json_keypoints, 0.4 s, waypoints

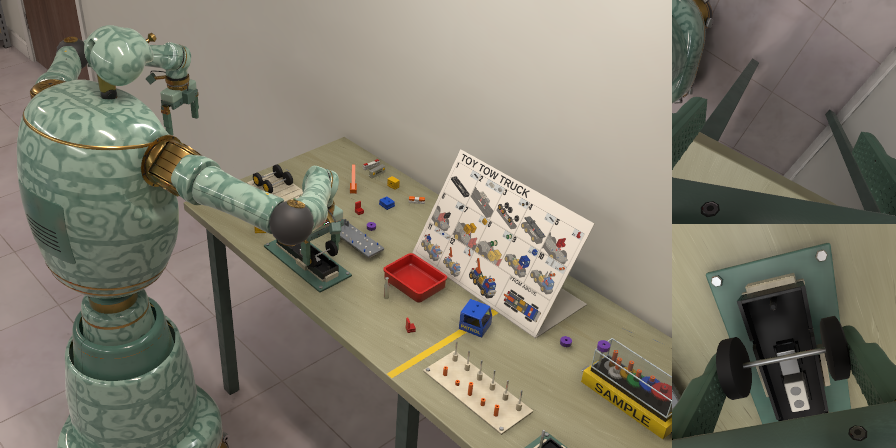R 359 -413 66, 0 1 -100, -98 17 0, 80. L 479 243 151, 0 0 -100, 98 19 0, 110. Base. Camera -928 -1592 1410, 61 54 -58, 66 -75 0
{"right": {"points": [359.5, -414.0, 185.6, 408.3, -421.8, 65.4, 309.9, -404.5, 65.8]}, "left": {"points": [479.4, 243.2, 271.5, 542.9, 255.9, 151.4, 415.3, 231.1, 151.6]}, "base": [0.0, 0.0, 0.000]}

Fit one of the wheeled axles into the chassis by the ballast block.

{"right": {"points": [361.6, -414.7, 158.2, 409.6, -422.0, 37.7, 311.4, -405.5, 38.8]}, "left": {"points": [479.5, 243.2, 271.3, 543.0, 255.9, 151.2, 415.4, 231.0, 151.5]}, "base": [-0.1, 0.2, 0.000]}
